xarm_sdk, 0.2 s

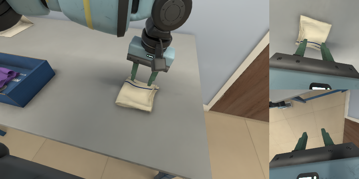R 466 -289 152, 1 0 -100, 100 0 1, 46. L 510 64 89, -1 19 -98, 1 98 19, 45. Base. Head 14 50. Camera 234 19 369, 62 16 -77, 24 -97 0
right.set_servo_cartesian([465.9, -288.7, 151.6, 179.5, 0.0, 89.7])
right.set_gripper_position(352)
left.set_servo_cartesian([510.3, 63.7, 88.7, 168.8, -0.7, 179.7])
left.set_gripper_position(345)
base.move(0.0, 0.0, 0.0)
head.move(14.0, 50.0)

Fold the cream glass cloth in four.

left.set_servo_cartesian([510.4, 85.2, 93.1, 173.0, -0.6, 179.7])
base.move(0.0, -0.1, 0.0)
head.move(14.1, 50.0)
